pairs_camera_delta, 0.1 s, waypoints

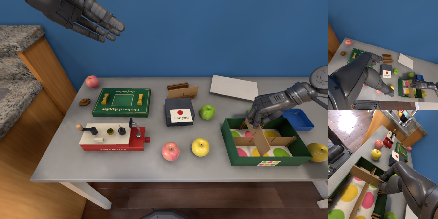R 334 52 553, -4 66 75, -100 -7 1, 0, tips 15 38 125, 24 50 126, 7 51 125, -10 43 56, -22 42 51. L -97 -172 315, 81 37 46, 28 44 -85, 96, tips 15 12 123, 21 -106 124, 4 -106 125, -13 -107 122, -28 -104 102. Base. Head 0 46. Camera 571, 0 -66 -75

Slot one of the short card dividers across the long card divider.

R: position x=+0 y=+8 z=+9 thumb thumb_x=+2 thumb_y=+13 thumb_z=-4 index index_x=-2 index_y=-6 index_z=-2 middle middle_x=-1 middle_y=-5 middle_z=-3 ring ring_x=+0 ring_y=+0 ring_z=+0 little little_x=+1 little_y=-1 little_z=+0 | L: position x=+0 y=+0 z=+0 rotation rx=+0.0 ry=+0.1 rz=-0.1 | base forward=+0 left=+0 turn_left=+0.0 | head pan=-0.9 tilt=+0.2
